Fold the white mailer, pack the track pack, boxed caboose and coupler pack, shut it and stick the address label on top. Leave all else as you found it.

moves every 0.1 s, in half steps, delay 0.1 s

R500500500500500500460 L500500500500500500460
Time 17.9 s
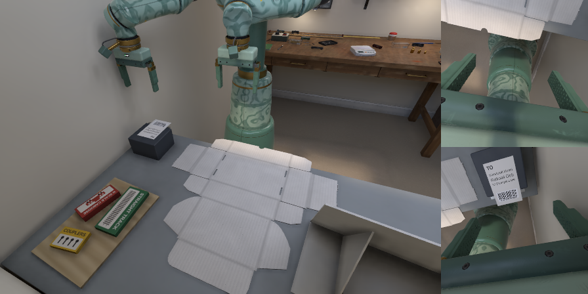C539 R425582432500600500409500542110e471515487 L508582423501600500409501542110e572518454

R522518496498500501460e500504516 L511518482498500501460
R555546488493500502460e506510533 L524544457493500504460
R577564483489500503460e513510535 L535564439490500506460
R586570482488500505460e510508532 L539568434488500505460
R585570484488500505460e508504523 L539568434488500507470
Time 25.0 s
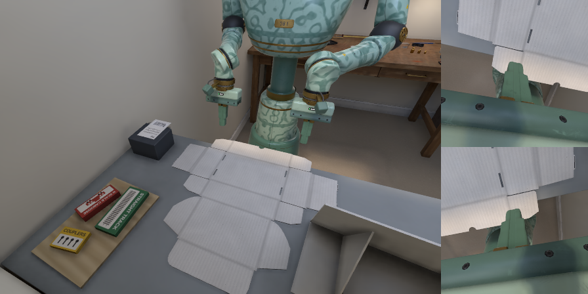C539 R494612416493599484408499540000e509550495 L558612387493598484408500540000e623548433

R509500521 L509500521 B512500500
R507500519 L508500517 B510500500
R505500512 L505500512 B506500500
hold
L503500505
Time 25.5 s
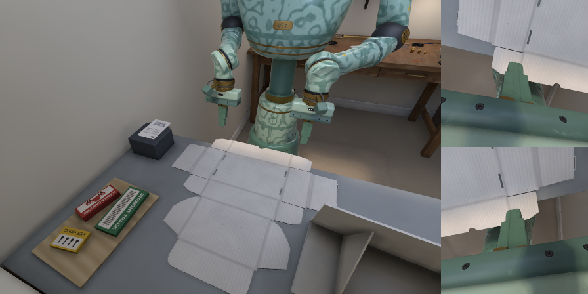C539 R494612415493599484408499540000e508550495 L558612387493598484408500540000e623549432

hold
hold
hold
R500498500 L500498500
Re504510501 Le501510502
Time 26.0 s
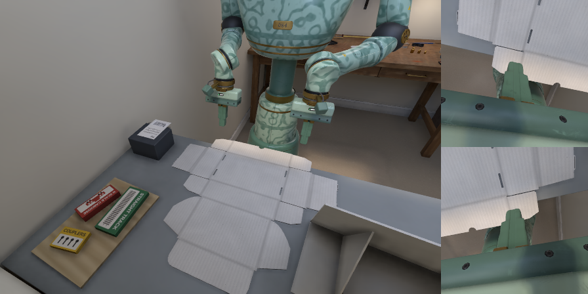C539 R494612415493599484408499540000e508550495 L558612387493598484408500540000e624549432

Re508518502 Le501520502
Re508520500 Le501522502
R500500500 L500500500
hold
hold
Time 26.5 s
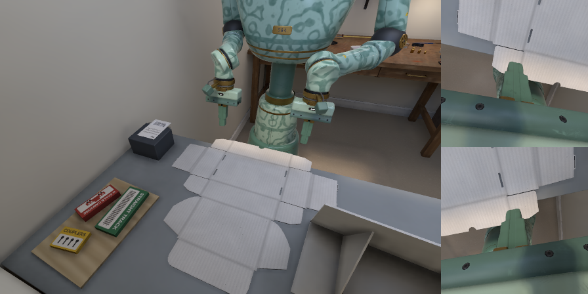C539 R494612416493599484408500540000e510554496 L558612387493598484408500540000e624552433

R504506470e485504471 L476506481
R508512438e478504442 L453510460
R506514423e476498429 L442512453
R508512425e480492428 L442512453
R509512428 L445512456
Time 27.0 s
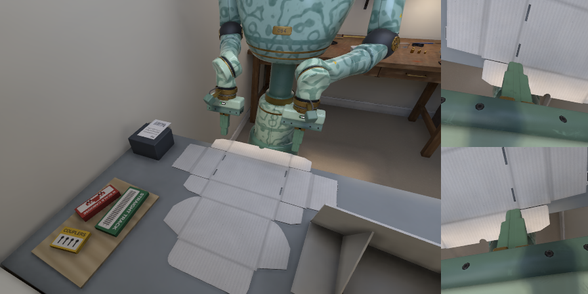C539 R495616399492599485409499540000e505553481 L545616377493599484408500540000e612551425

R509510434498498499500 L451510460
R507504458 L469504475
L488500491
hold
hold
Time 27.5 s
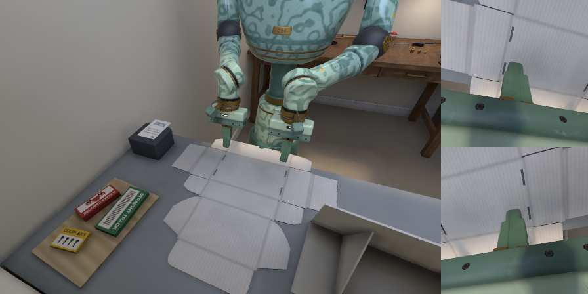C539 R496617392493598484408500540000e504551472 L540617372493598484408500540000e603549420

hold
hold
R500506500 L500504500
R500518500e501516498 L499516502e501516498
R500532500e501534498 L499534502e501534498
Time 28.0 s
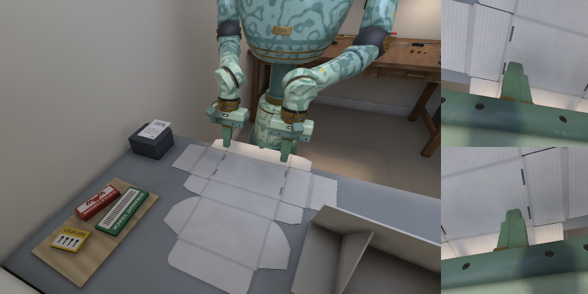C539 R496620392493598484408500540000e503552472 L540619373493598484408500540000e604550420

R499546502e500544500 L502548501e500544500
R500552500e498542499 L500552500e498542499
R500548500e499542498 L500546500e498542499
R500540500e498542499 L500540500e501542498
R500536500e500542500 L499536502e502542499
